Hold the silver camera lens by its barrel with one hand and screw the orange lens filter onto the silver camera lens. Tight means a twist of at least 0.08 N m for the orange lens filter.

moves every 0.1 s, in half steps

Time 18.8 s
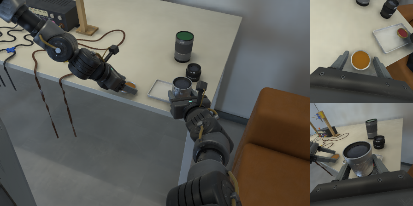C545 R523656420480530593598500521061e522609299 L480669441557572539557500418073e391578430

L500498498500500500483
hold
hold
hold
L500498500502500500496
hold
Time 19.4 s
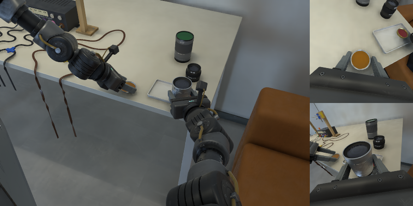C545 R523656420480530593598500521061e522609299 L480669441557572539557500418059e391578430

L500498498500500500500
hold
hold
hold
L504476497
L509450495e495470507
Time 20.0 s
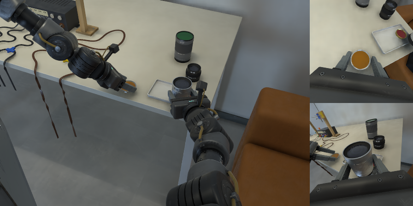C545 R523656420480530593598500521061e522609299 L481666441557572539557500418059e391578430

L515420490
L516406487
L522400484
L529402481
L546414471
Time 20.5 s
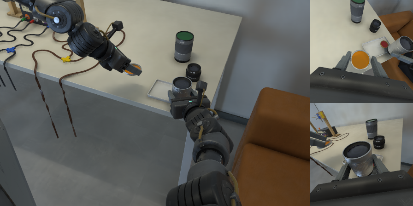C545 R523656420480530593598500521061e522609299 L486643437558572539557500417059e389568432

L563432460
L577456451e601484515
L587476446e621490509
L590492443e630496502
L588498444
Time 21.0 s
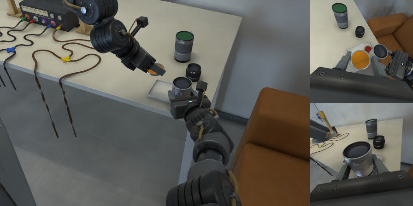C545 R523656420480530593598500521061e522609299 L506636425557572539556500417059e413564434

L581502449
L572502452
L559500460
L542500471
L522500484
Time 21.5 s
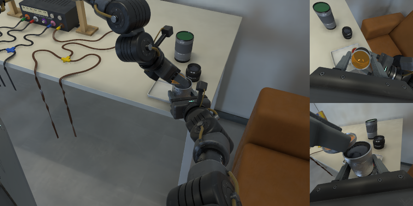C545 R523656420480530593598500521061e522609299 L521636415557572539557500418059e436566430

hold
L500498498
L500498498500502500500
hold
hold
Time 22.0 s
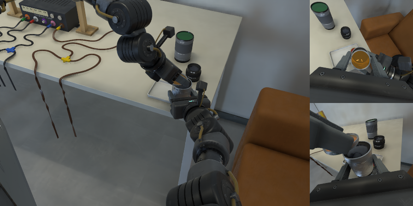C545 R523656420480530593598500521061e522609299 L522636415557572539556500417059e437566430

hold
L500500502
L503502504
L507504505
L507504505
L507504503
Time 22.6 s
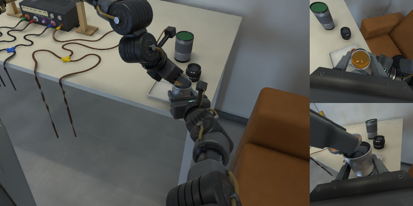C545 R523656420480530593598500521061e522609299 L523637416557572539556500417059e437566430

L507504503
L507504503
L507504505
L507504505
L509504503
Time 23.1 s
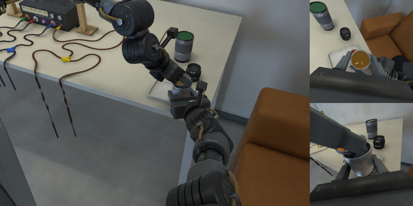C545 R523656420480530593598500521061e522609299 L524638417557572539556500417059e437567429

L507504503
L505506503
L504508501
L502508500
L500508500
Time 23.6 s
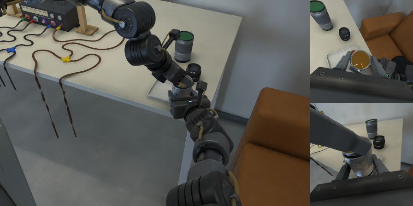C545 R523656420480530593598500521061e522609299 L526640418557572539556500417059e438568429

L498506500
L500506498
L500504498
hold
L500502500
hold
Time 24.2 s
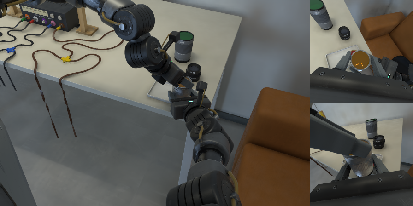C545 R524657420480530593598501521061e522609299 L526642418558572539556500417059e438569429

hold
hold
L500500498502508500500
L500502498502520500500
L500502498500532500500e457492513
L500502498500538500500
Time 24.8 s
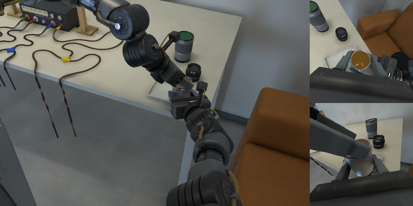C545 R524657420480530593598501521061e522609299 L526642418562572532546500411059e433569430

L500500498500542500500
L499502496500542500500
L499502496500542500500
L499502496500542500500
L499502496500544500500
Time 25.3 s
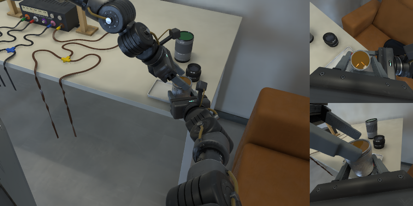C545 R523657420480530593598500521061e522609299 L526642417569572508512500401059e423568433

L499502496500544500500
L499500496502542500500
L499500496502542500500
L499502496500542500500
L497502496500542502500
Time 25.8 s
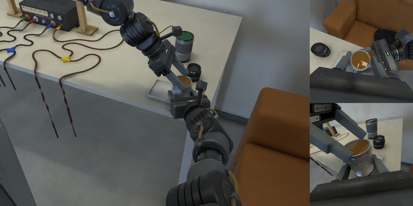C545 R523656420480530593598501521061e522609299 L526642416568572483476500403059e422566433

L498502498502540502500e524484498
L500500498502534500500
L500500498500528500500
L498500498500520500512
hold
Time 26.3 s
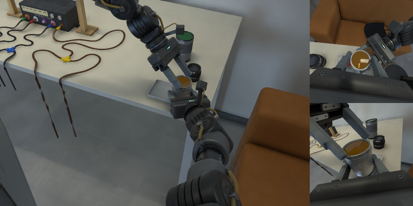C545 R523656420480530593598501521061e522609299 L526642416560572465450500413063e427564433

L500500500502504500500
hold
hold
hold
L500502498506500511500
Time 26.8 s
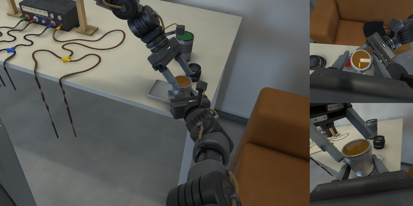C545 R523656420480530593598500521061e522609299 L526642416560572464449500414071e427564432

L498502498514500522500
L500502498519500533500
L498504498523498541500
L498502500522486547500
L496502503518470550500
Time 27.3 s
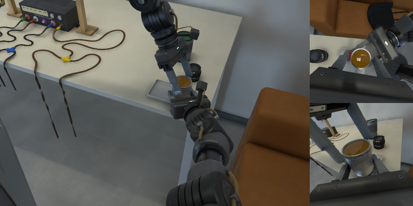C545 R523656420480530593598500521061e522609299 L525643416538590477451498413071e442555429

L494500503512446553500
L494500503510426553500
L496498501510408549500
L498498498510396541500
L498498498506388525500e555504461
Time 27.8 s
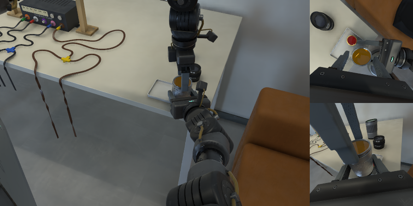C545 R523656420480530593598500521061e522609299 L525643417505600498516497401071e464551417

Re502498500 L498500498504382512500e525502480
L496500501501380504500e508502497
L498500500500380500500e500506498
L500498500500380500500e500496500
L500498498500378500500
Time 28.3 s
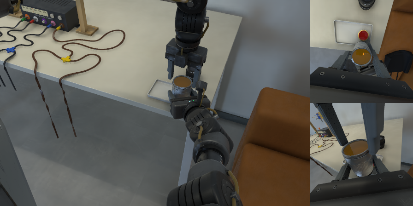C545 R523656420480530593598500521061e522609299 L524643417500600500593500462071e467552414

L499500496500378500500e500500498
L498500498500380500500e500496498
L500498500500380500500
L500498500500378500500e500500498
L500500500500378500500e502494498
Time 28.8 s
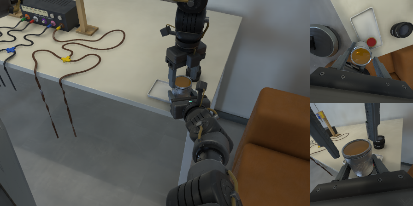C545 R523656420480530593598500521061e522609299 L524643417500600500579500561071e467552415

L500500498500380500500
L500498498500378500500e499500496
L498498498500378500500e500498498
Re502502500 L500498498500378500500e502496498
L500498498500378500500e500502498
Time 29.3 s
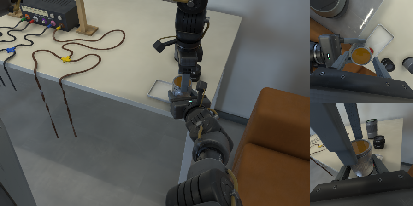C545 R523656420480530593598500521061e522608299 L524643417500600500487500599071e467551414

L498500500500378500500e498506500
L500498500500382500500
L500500498500402500500
L500500498500428500484
L498500498500462500500
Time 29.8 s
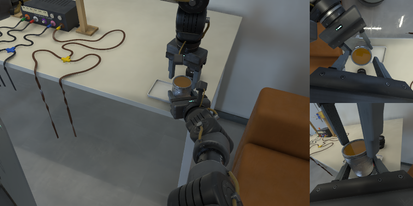C545 R523656420480530593598500521061e522609299 L524643417500600500415500552067e467555415

hold
L500498500500498500500
hold
hold
hold
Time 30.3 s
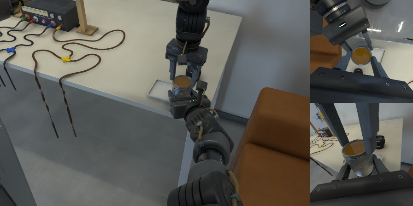C545 R523656420480530593598500521061e522609299 L524643417500600500411500546059e467555415

L500500498500528500500e504488499
L500500498500558500500
L500498498500586500500
L500498498500602500500
L500498500500612500500
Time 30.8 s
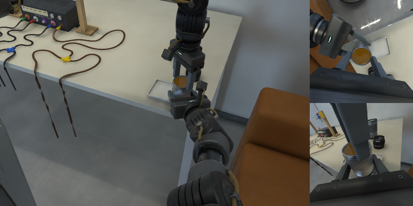C545 R523656420480530593598500521061e522609299 L524643417500600500455500589059e468552414

L500498500500614500500e505472495
L498498500500612500500
L498498500500612500500
L498500498500616500500
L500500500500610500500
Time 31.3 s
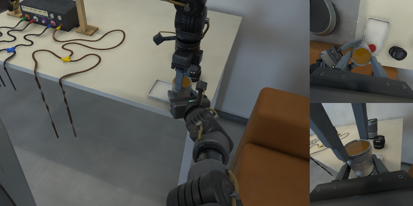C545 R523656420480530593598500521061e522609299 L524643417500600500550500587059e469546413

L500498500500584500500
L500498500500558500500
L500498498500542500500e498504502
L500500498500538500500
L498500500500536500500
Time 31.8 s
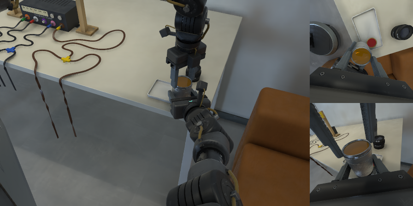C545 R523656420480530593598501521061e522608299 L524643417500600500584500554059e469545412

L498500500500536500500
L500498500500536500500e500504500
L500498498500538500500e498510502
L500498500500538500500
L500498500500538500500
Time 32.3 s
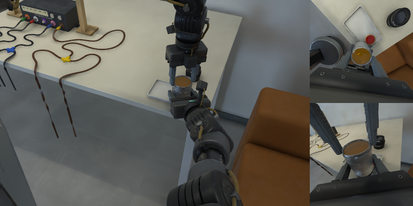C545 R523656420480530593598501521061e522609299 L524643417500600500597500525059e469545413

L498500500500538500500
L500498498500542500500e500500500
L500498498502566502500e504504497
L500500500500588502500e502506500
L500500500500578500500
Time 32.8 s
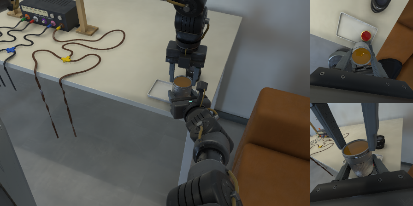C545 R523656420480530593598501521061e522609299 L524643417500600500596500471059e469545412

L498500500500556500500
L498498500502542500500e502498498
L498498498502538502500
L500498500500538502500e504504497
L500498500500542502500
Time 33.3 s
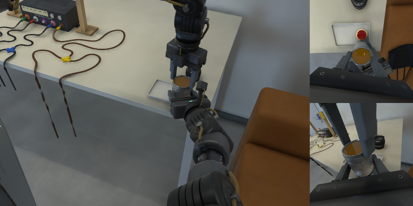C545 R523656420480529593598501521061e522609299 L524643417500600500578500438059e469545412

L500500500500566500500e504502497
L500500500502594500500e498502502
L500500500502610500500
L500500500500614500500e500500500
L500498500500612500500e500500500
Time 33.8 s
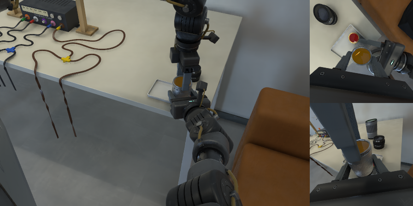C545 R523656420480530593598501521061e522609299 L524643417500600500507500400059e469545412

L500498500500610500500e500500500
L500498500502586500500
L500500498502558500500e500500500
L500498498500542500500e498508502
L500500500500538500500
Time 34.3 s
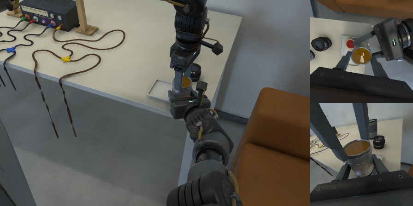C545 R523656420480530593598501521061e522609299 L524643417500600500449500414059e469545412

L500500500500538500500
L500500500500542500500
L500498498500566500500e500500500
L500498498500594500500e498504502
L500500498500610500500
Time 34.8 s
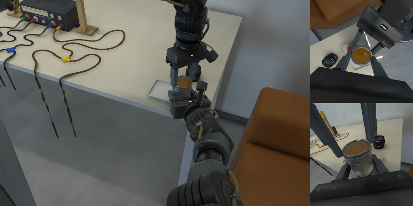C545 R523656420480530593598501521061e522609299 L524643417500600500410500456059e469545412

L500500500500610500500
L498498500500590500500
L500498498500568500510
L500498498500538500500
L500500498500516502500
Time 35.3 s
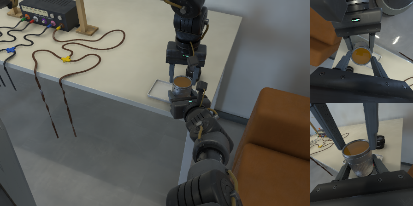C545 R523656420480530593598501521061e522608299 L524643417500600500401500515059e470541411

hold
hold
hold
L498498500
hold
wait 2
